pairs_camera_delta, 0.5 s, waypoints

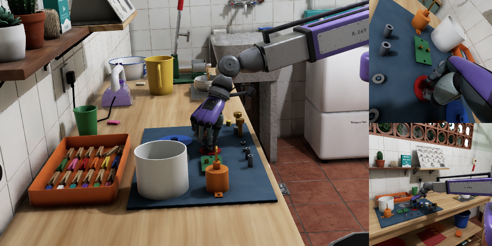R 72 64 1327, -1 93 37, -57 30 -77, 9, tips 16 34 122, 23 59 122, 6 58 123, -8 29 71, -17 31 62. Base. Camera 513, -6 -95 -32

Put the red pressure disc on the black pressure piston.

position x=-3 y=-50 z=+1 rotation rx=+0.0 ry=+0.7 rz=+0.5 grip=-9 thumb thumb_x=-1 thumb_y=+11 thumb_z=-4 index index_x=-1 index_y=-5 index_z=-1 middle middle_x=+0 middle_y=-6 middle_z=-3 ring ring_x=+0 ring_y=-2 ring_z=-6 little little_x=+1 little_y=+0 little_z=-4 | base forward=+0 left=+0 turn_left=+0.0
